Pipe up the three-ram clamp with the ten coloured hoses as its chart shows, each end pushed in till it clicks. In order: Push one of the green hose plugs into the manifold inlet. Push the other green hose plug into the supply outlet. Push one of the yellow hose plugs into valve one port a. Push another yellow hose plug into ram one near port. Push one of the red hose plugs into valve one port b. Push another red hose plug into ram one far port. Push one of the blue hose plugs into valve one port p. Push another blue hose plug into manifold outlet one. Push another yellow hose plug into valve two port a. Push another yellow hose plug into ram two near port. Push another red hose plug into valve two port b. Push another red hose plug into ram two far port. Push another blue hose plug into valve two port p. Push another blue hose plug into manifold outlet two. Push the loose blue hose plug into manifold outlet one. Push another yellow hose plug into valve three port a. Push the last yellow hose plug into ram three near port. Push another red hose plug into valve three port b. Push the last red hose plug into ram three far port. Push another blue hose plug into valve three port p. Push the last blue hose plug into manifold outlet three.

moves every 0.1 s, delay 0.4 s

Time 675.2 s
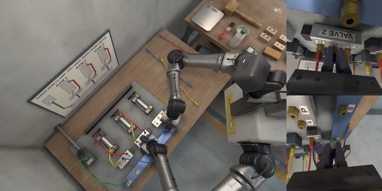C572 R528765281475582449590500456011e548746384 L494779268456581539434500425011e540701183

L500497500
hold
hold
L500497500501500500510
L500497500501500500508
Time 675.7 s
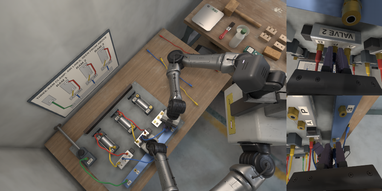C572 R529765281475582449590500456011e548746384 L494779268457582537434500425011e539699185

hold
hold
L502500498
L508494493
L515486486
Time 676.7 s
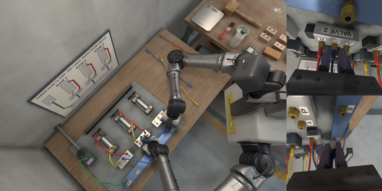C572 R528765282475582449590500456011e548746384 L499774265457582538434500425019e544695178

R482506473 L526463476499500499500
R475508462 L522474479495500495500
R472510458 L515484485491500490500e509491495
R473511461 L507487494488501487500e494488507
R477512466 L502485499487501486500e486481516
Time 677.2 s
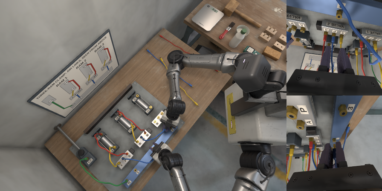C572 R525766276475582449590500456011e546747379 L514751252457582538434500425019e562688162

R485514475 L499483501488500486500e483476521
R492514485 L499485501489500487500
R497509494 L499490501493500492500
hold
hold
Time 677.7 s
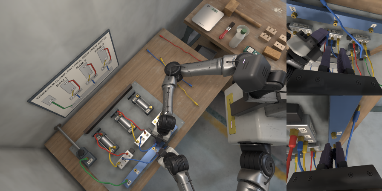C572 R513773257475582449590500456011e543747360 L518742248476595521434500425019e561679165

R500500500
hold
R499501500 L500500501
R500504500
R501507499
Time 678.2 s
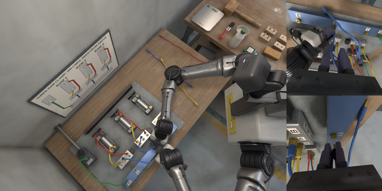C572 R513775256475582449590500456011e543748358 L518740248483597515434500425019e558676168

R501508499
R500507500
R500508500
R500509500
R500507500
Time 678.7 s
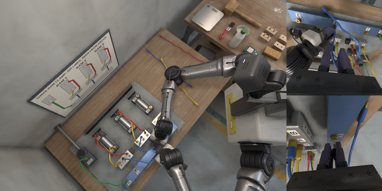C572 R513777256475582448590500456011e544749358 L518740248483597515434500425019e558676168

hold
hold
hold
R500508500
R501512501
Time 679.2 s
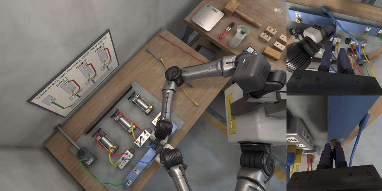C572 R512780256475582448590500456011e544750358 L517740248483597515434500425019e558676168

R501514502
R501516502
R501515502502501499500
hold
R502512503
R502511503
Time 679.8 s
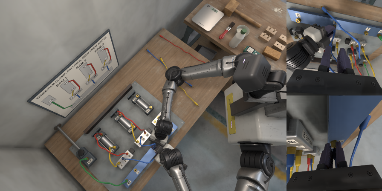C572 R513781256474581447590500456012e545752359 L517740248483597515434500425019e558676168

R501505501
R500499500
R500498499
hold
hold
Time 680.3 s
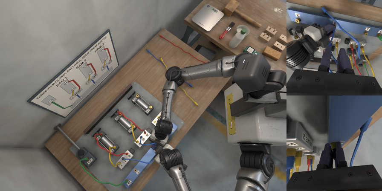C572 R513781256474580447590500456011e545752359 L517740248483597515434500425019e558676168

hold
R500498500500500500510
R500498500500500500507
hold
hold
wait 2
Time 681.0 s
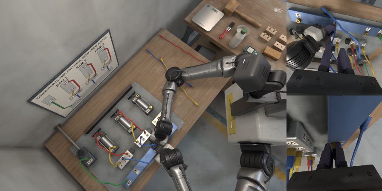C572 R513781256474582449590500455011e545751358 L518740248483597515434500425019e558676168

hold
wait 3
R501500501
R503496506
R506490513
R509483521
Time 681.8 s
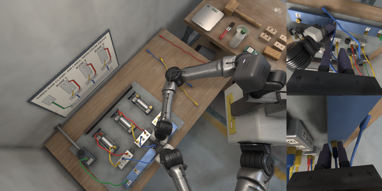C572 R512780255474582449590500456018e545751358 L517740248483597515434500425019e558676168

R512477524e497490525
R510471520
R507470514
R503480506
hold
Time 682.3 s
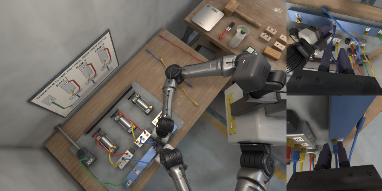C572 R515775262474582449590500455018e544749366 L518740248483597515434500425019e558676168

hold
R500500500
R500499501500500500517 L502500498500500499517
R503497506502499499500 L513502490500497496500
R506495512504499498500 L526504482500493492500
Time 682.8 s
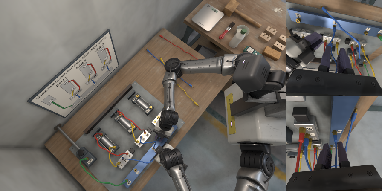C572 R518766267474582449590500455018e543745369 L517740248483597515434500425019e558676168

R509493516506499497500 L534508481501490489500
R510492519508498496500 L534513486503489487500e517510484
R509492520509498496500 L529517493505489486500
R509491520509498496500 L525518499507489486500
R509492518509498496500 L522521503508488487500
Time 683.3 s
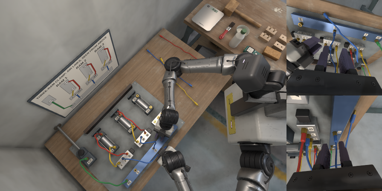C572 R520764271477585453590500457035e542743372 L527741242491599515441507420036e564679163

R509491517509498496500 L519522506510488488500
R508492516509498495500 L516522508511489490500
R507492516509498496500 L514522509512489491500
R507493515509498496500 L513523509513488493500e512525489
R508493515509498496500 L512525508514488494500
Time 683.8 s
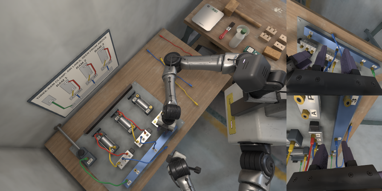C572 R525759281485593466592500460035e540736375 L539751242510596528463530412036e569687157

R508493514509498496500 L511526508514488496500
R507493514509498496500 L508526508514488498500
R506494513509498496500e498494501 L506527507514488499500e515523492
R505494512509498497500e496487500 L504527505514488500500e515523494
R505494510508498497500e495481500 L503524504511490501500
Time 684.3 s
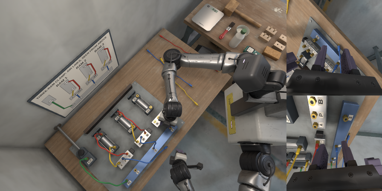C572 R529756288492598480593500463035e538730377 L546763246514586549484551416036e574699153

R504495509506498498500e496482500 L500519503508492501500
R502498505504499499500e498490500 L499510502
R501499502 L499504500502498501500
R500500500500500499500 L500500499
L500500499500500500500
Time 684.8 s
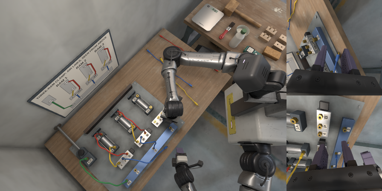C572 R532752295498600495594500467035e536722377 L548777250501571570501570429036e579708151

hold
hold
hold
hold
L497503501496502499500
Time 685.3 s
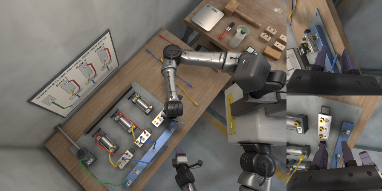C572 R532752295499600497594500467035e536722377 L548778249500570571502571430036e579708151

L492506502492504498500
L488508503489505498500
L487510503487506498500
L487510504487506499500
L487510504488505499500
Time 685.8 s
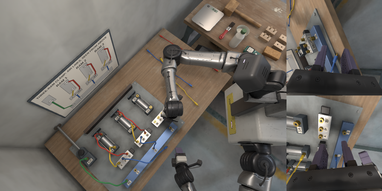C572 R532752295499600497594500467035e536722377 L546779250504575566500566425036e576708152

L490508503490504500500
L492506501492503501500
L496503500495501501500
L498501500498500500500
L500500500
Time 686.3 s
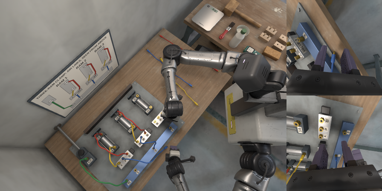C572 R532752295499600497594500467035e536722377 L540784252510586550494550414036e561706161

hold
L500501501500500500485
L496506504500500499500
L491511506501500498500
L489511507
L491509505
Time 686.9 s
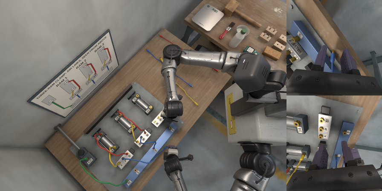C572 R532752295499600497594500467035e536722377 L539785252510588546493546412036e559706163

L495505503
hold
hold
L500500500500500500479
hold
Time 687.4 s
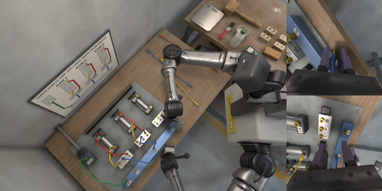C572 R532752295499600497594500467035e536722377 L535789254512588546494547412021e555708166

hold
hold
hold
hold
hold
hold
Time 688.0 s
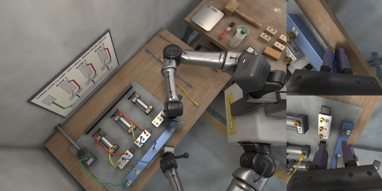C572 R532752295499600497594500467035e536722377 L535789255512588546494547412012e555708166

L501488493496502504500
L502476486492503508500
Re500500500 L499471480490505510500e512477489
L495473477489506511500e513477489
L490476476489507512500e514485490
L487479475490507513500e519496486
L483483473491508513500
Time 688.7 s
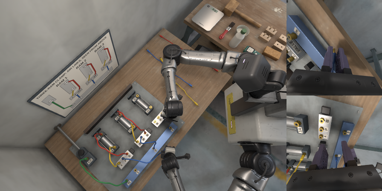C572 R532752295499600496594500467035e536722377 L535782250505592538486538409011e558703163

L480486472492508514500
L477488472494508515500
L474490473496508516500
L471492473498508516500
L468493475500509515500
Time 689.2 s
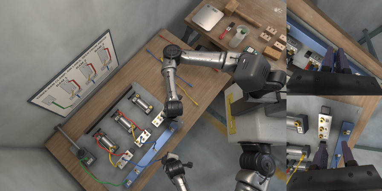C572 R532752295499600497594500467035e536722377 L529772237489597523469519407011e568698157

L463496478502510514500
L459499480503511514500
L455501484505510513500e498500501
L454502488505509511500
L460503495504506507500
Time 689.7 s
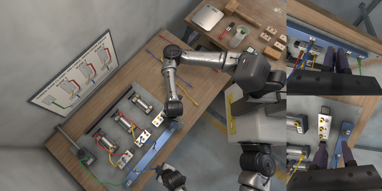C572 R532752295499600497594500467035e536722377 L514767223467592522452504412011e577700151

L470503501503504504500
L484502503
hold
hold
hold
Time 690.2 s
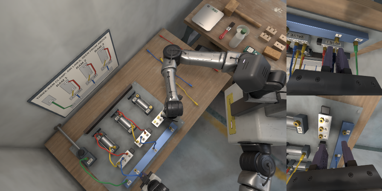C572 R532752295499600497594500467035e536722377 L492768217455583535439500421011e572700154

L495507505
L490514510
L490516510
L494513506
L498508502
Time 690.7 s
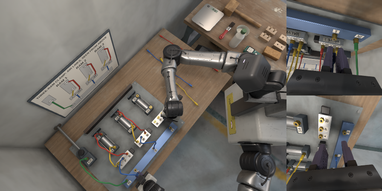C572 R532752295499600497594500467035e536722377 L489769218455582536438500422011e570700155

hold
hold
hold
hold
L499503499
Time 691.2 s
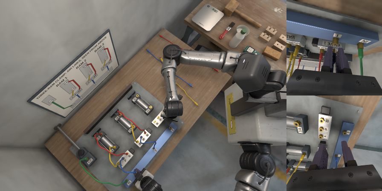C572 R532752295499600497594500467035e536722377 L486775221455582536438500422011e565702158

L499505499
L499506499
L500506499e497500501
L500508499e496500502
L500509500
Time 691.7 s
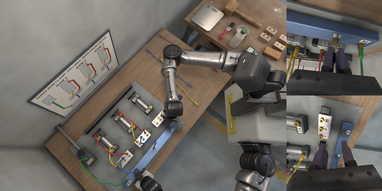C572 R532752295499600497594500467035e536722377 L486776221455582536438500422011e565703159

R500500500 L500509500
hold
hold
L500502500
L500497500
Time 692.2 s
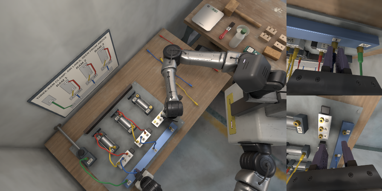C572 R532752295499600496594500467035e536722377 L486778221454581537438500422011e564703159

L499495500
L501496499
L501501498
L501504499
L500507500
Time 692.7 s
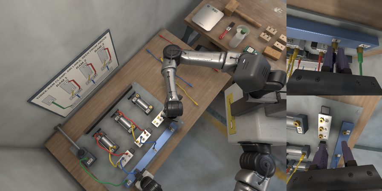C572 R532752295499600497594500467035e536722377 L486777221455582536438500422011e564702159

L500508500
L501507499
hold
hold
hold
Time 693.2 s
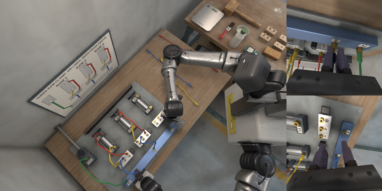C572 R532752295499600497594500467035e536721377 L486779220455581536438500422011e564703159

L500504500
L500505500
L500504500
L500502500
L500501500
hold
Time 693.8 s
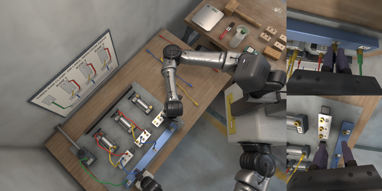C572 R532752295499600497594500467035e536722377 L486779220454581536438500422011e564704159

hold
L500501500500500499510
L500501500500500499507
hold
hold
hold
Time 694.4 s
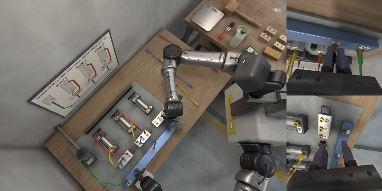C572 R532752295499600497594500467035e536722377 L486779220455582536438500422011e564704159

hold
L499500501
L499499502
L499499502500500500481
L499499501
hold
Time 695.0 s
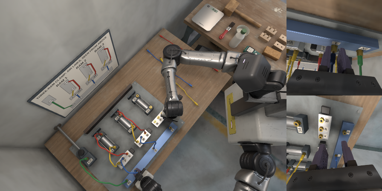C572 R532752295499600497594500467035e536721377 L486780220455582536438500422018e564704159

hold
hold
hold
L500505500
L501510499
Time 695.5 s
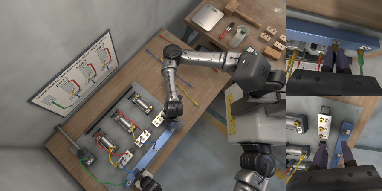C572 R532752295499600497594500467035e536722377 L486779221456582536438500422011e563703159

L502513499
L502515499
L502515499
L503514498498499498500
hold
L503510498
L502503499
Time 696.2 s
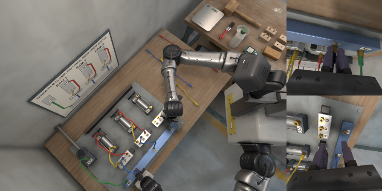C572 R532752295499600497594500467035e536722377 L486781221454581537438500422011e564705159

L501497500e496494502
L500496500
hold
hold
hold
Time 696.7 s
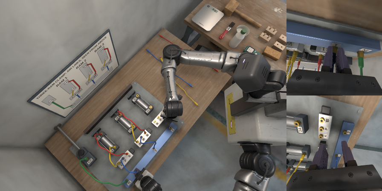C572 R532752296499600497594500467035e536722377 L486781221455582536438500421011e563704159

L500496500501500501510
L500496500501500501507
hold
hold
hold
hold
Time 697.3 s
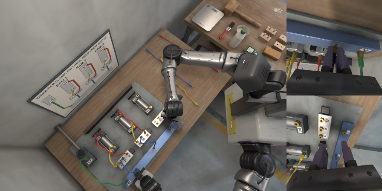C572 R532752295499600497594500467035e536722377 L486781221455582535438500421011e563703160

L502500499
L509495494
L517488488
L528480483498500498500
L536475483496500495500
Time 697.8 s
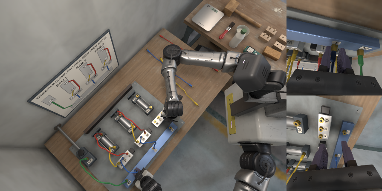C572 R532752295499600497594500467035e536722377 L486779221455582536438500421018e563703159

L540473493493500491500
L541475504490501487500
L539478517488501485500e497485502
L537481526488500485500
L536484533488500485500
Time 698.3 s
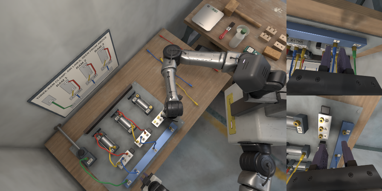C572 R532752295499600496594500467035e536722377 L503768215462588529438500421018e578700151

L536486537488500485500
L534487539488500485500e460477528
L533488540488500485500e456475536
L531489540489500485500e456477540
L528490537490500487500
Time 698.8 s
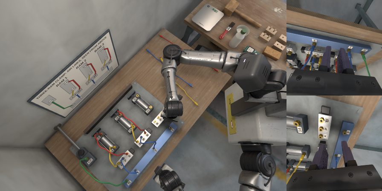C572 R532752295499600497594500467035e536721377 L521760228484598512438500421018e570693156

L518495523494500492500
hold
hold
hold
hold
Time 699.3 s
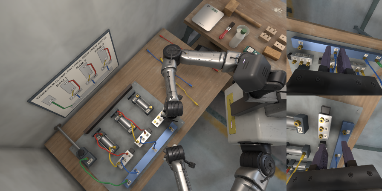C572 R532752296499600497594500467035e536721377 L535755246506600494438500421018e551683173

hold
L500500501
L499500501
L499500501
hold
